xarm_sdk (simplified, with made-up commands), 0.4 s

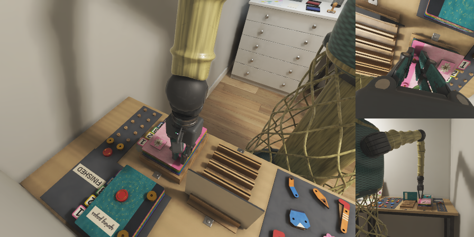R 678 -55 899, 0 0 -100, 56 -83 0, 15. Base. Camera 834 220 1375, -31 -62 -72, -91 42 3
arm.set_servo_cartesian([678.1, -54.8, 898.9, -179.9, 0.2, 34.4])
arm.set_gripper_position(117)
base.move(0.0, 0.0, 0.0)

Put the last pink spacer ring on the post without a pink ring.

arm.set_servo_cartesian([677.4, -54.2, 893.0, -180.0, 0.1, 34.4])
arm.set_gripper_position(88)
base.move(0.3, 0.0, 0.0)
